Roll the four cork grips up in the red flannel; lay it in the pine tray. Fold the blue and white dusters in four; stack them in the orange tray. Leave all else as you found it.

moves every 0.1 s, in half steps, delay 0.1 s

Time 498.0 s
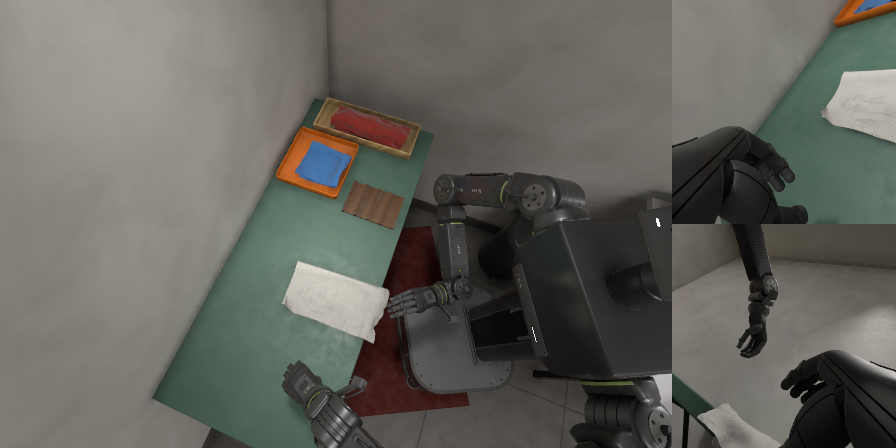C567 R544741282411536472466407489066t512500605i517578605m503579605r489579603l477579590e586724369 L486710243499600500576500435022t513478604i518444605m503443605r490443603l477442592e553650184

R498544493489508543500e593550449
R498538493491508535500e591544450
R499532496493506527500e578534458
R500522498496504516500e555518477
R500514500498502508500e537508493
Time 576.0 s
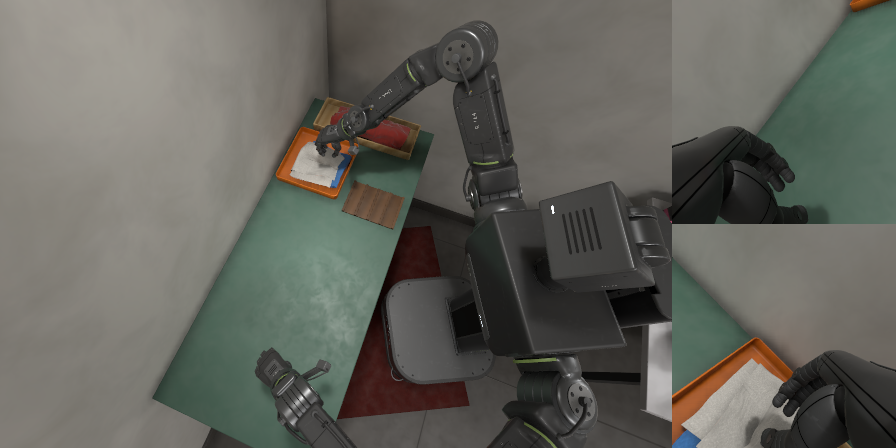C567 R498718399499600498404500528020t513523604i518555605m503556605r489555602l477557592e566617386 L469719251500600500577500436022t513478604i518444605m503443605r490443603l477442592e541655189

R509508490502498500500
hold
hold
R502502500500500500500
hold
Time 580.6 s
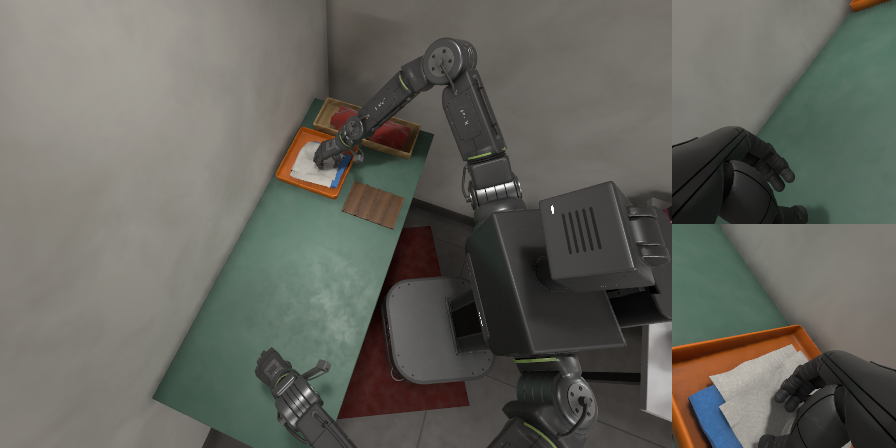C567 R497737402500600499400500498030t512518604i518561605m503561605r489561602l477563592e567638403 L469719251500600500577500436022t513478604i518444605m503443605r490443603l477442592e541655189

R511502523
R511500523
R510500519
R507500514
hold
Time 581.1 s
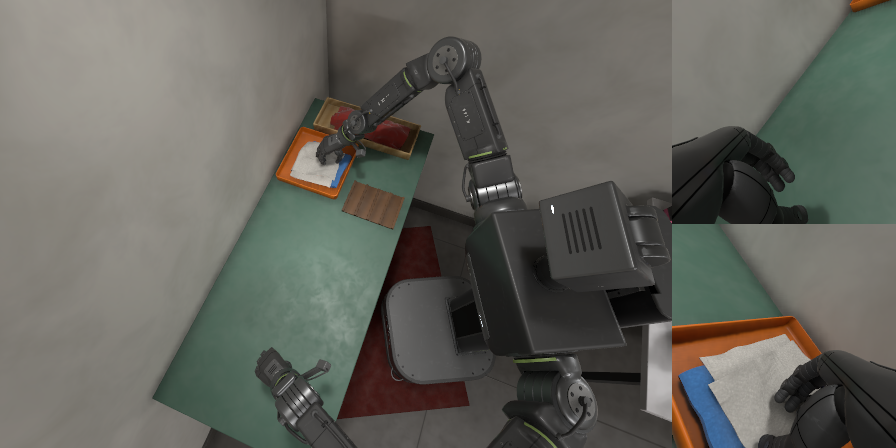C567 R498737407500600499400500498030t512518604i518561605m503561605r489561602l477563592e570639405 L469719251500600500577500436022t513478604i518444605m503443605r490443603l477442592e541655189

R503500503
hold
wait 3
R503496503502500500500
R505490505
R510476509502502500500
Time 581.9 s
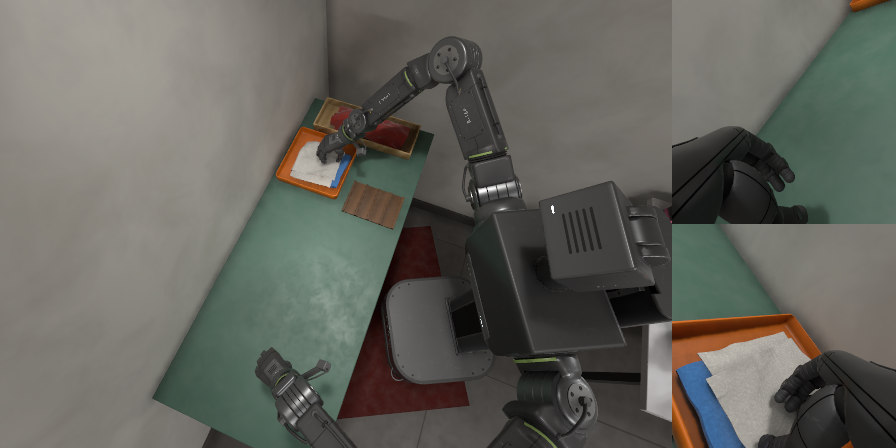C567 R499737408500600500400500498030t512518604i518561605m503561605r489561602l477563592e571639405 L469719251500600500577500436022t513478604i518444605m503443605r490443603l477442592e541655189

R514466510502504500500
R519454507500508500500
R522448501500510500500
R525444498500512500500
R529448493500512500500
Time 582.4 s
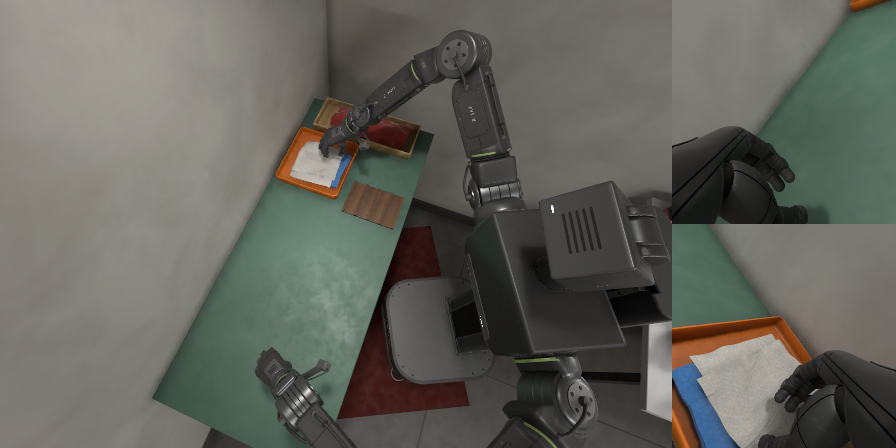C567 R501730409500600500400500501030t512518604i518561605m503561605r489561602l477563592e574633403 L469719251500600500577500436022t513478604i518444605m503443605r490443603l477442592e541655189

R536452488500512500500
R541458485500512500500
R543460484500512500500
R544462482500512498500
R537466484500510498500
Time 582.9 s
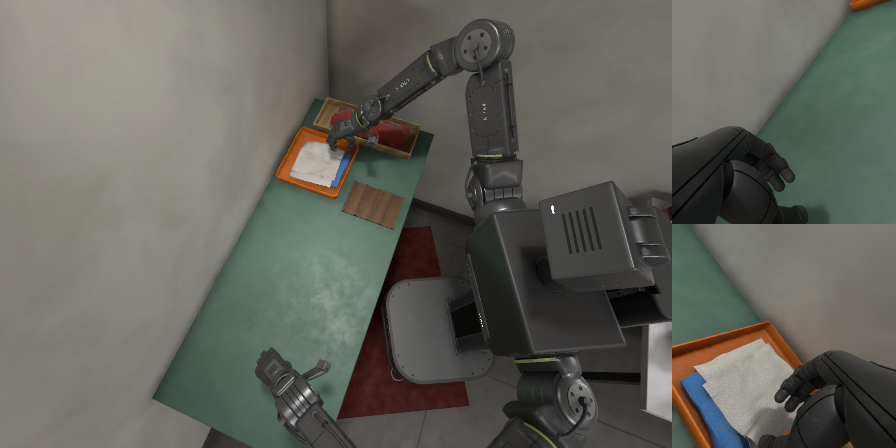C567 R508720408499600501401499510030t512518604i518561605m503561605r489561602l477563592e580623397 L469719251500600500577500436022t513478604i518444605m503443605r490443603l477442592e541655189

R530474487500508498500
R518484492
hold
hold
hold
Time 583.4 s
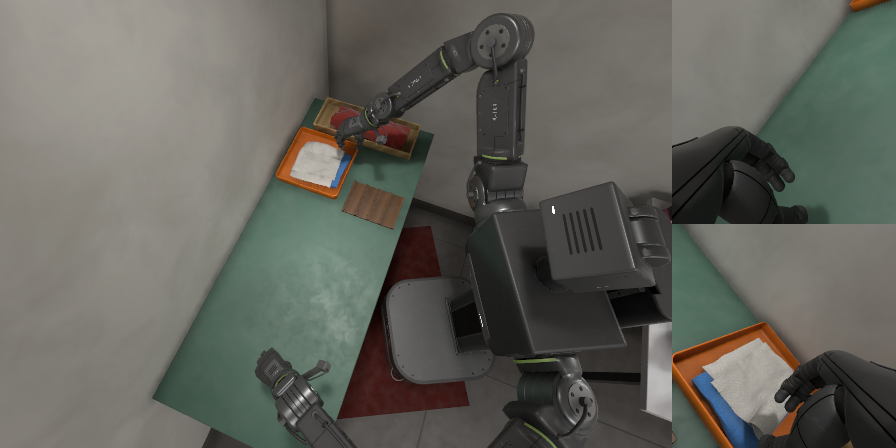C567 R513715405500600501401500515030t512518604i518561605m503561605r489561602l477563592e584617392 L469719251500600500577500436022t513478604i518444605m503443605r490443603l477442592e541655189

R505500497t500497500i500503500m500503500r500503500l500503500 L504498499t500503500i500497500m500497500r500497499l500497500
R507498496t500492500i500508500m500509500r500508500l500508500 L507496498t500509500i500491500m500491500r500491500l500491500
R514496495t500487500i500513500m500513500r500513500l500513499 L509492496t500514500i500486500m500486500r500486500l500487500
R516492494t500483500i500516500m500516500r500516500l500514497 L512492495t500517500i500484500m500484500r500484500l501487499
R518492492t500482500i500517500m500517500r500516500l500513495 L514490493t500518500i500483500m500483500r500484500l501487497
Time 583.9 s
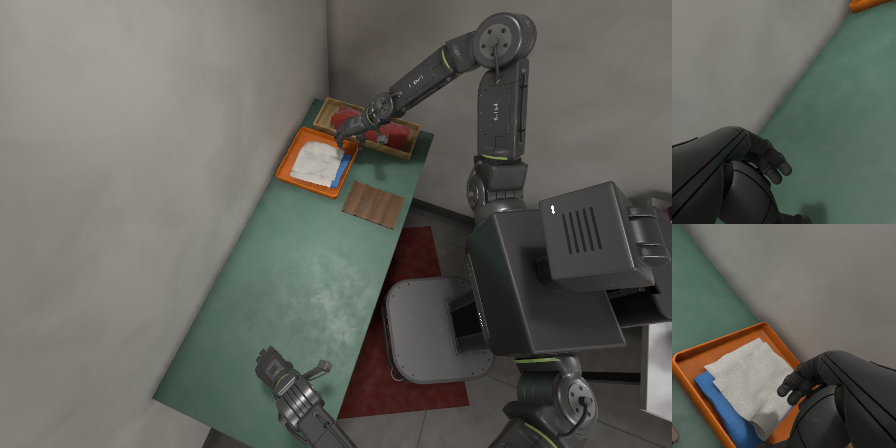C567 R514714405500600501401500515051t512508605i518571606m503572605r489572602l477575592e585616392 L469718251500600500577500436044t513489605i518432605m503432605r490431603l476430592e541655189

R519492490498498501500t500484499m500515500r500513500l500510495 L516490494t500517499i500484500m500483500r500483500l500487496
R518492492i500508498 L516488494t500513498i500488499m500486500r500489500l500490496
R518492492r500505500 L514488493i500493499r500492499l500493497
R520492493l499504498 L514488495l500496498
R520492493 L514490495
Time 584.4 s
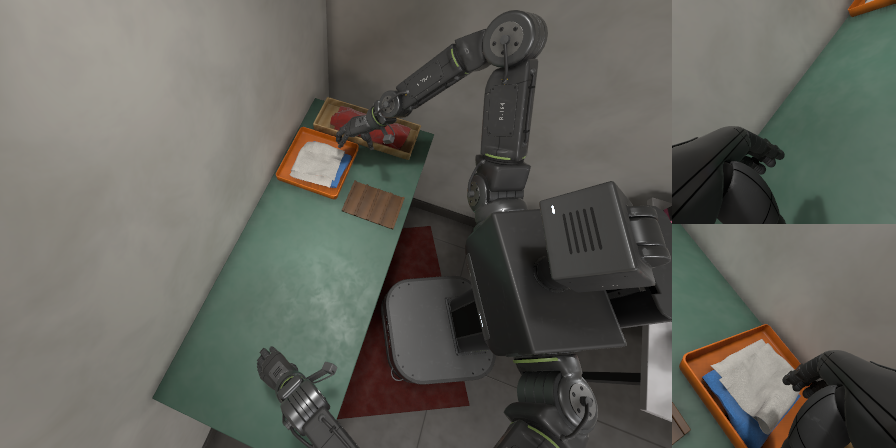C567 R518712404500600500401500514081t512490603i518586605m503589605r489589602l477585587e589615391 L472715250500600500577500436081t513509603i518412605m503410606r490411602l477414587e543653187

R516492494 L512492495t500501500
R514496493 L512494495
L507496498
R505500497 L504498499
hold
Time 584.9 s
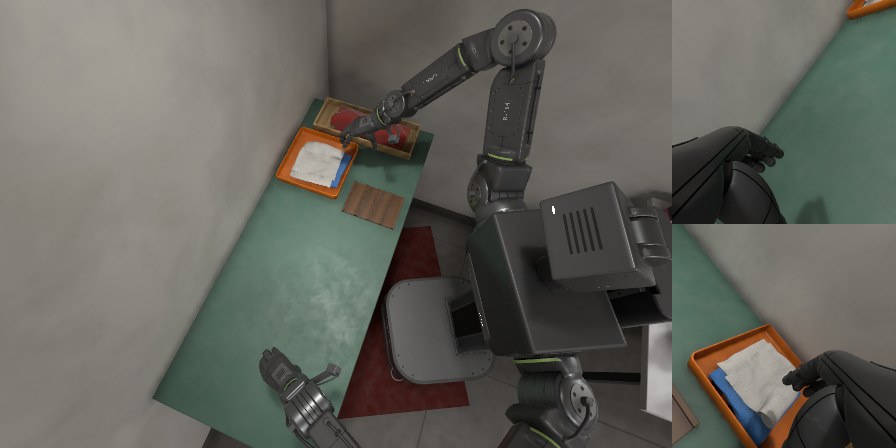C567 R521711402500600500401500514081t512489603i518585605m503589605r489590602l476588586e592614390 L474714249500600500577500436081t512511603i518411604m503410606r490410602l477413586e545652185

hold
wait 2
L505500497
L507500496
L507500496
hold
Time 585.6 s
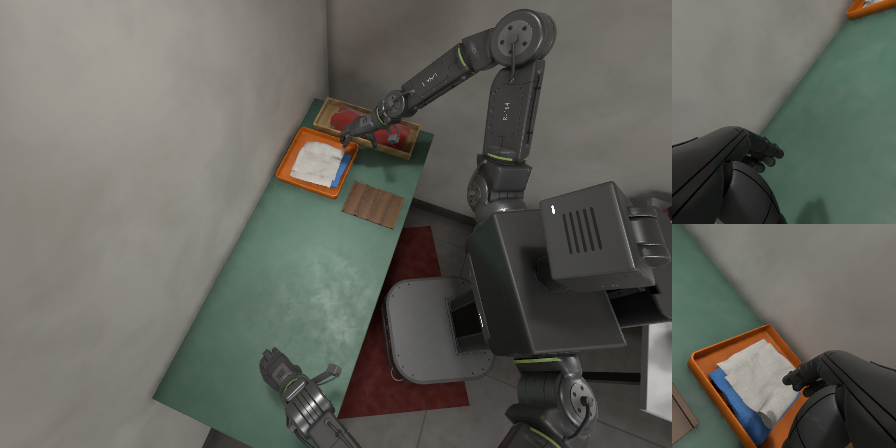C567 R520711403500600500401500514081t512489603i518586605m503589605r489590602l476588586e592614390 L474713249500600500577500436081t512511603i518411604m503410606r490410602l477413586e545652185

hold
hold
hold
B494503500
B483510500
B469519501
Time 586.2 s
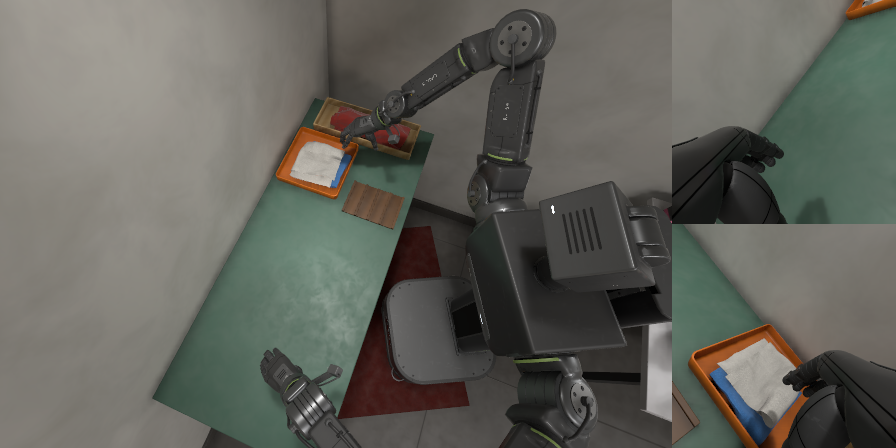C567 R521712402500600499401500514081t512489603i518586605m503589605r489590602l476588586e593614389 L475714248500600500577500436081t512511603i518411604m503410606r490410602l477413586e546652184

B462524501
B462523501
B471517500
R450524504499498494500 B486508500
hold
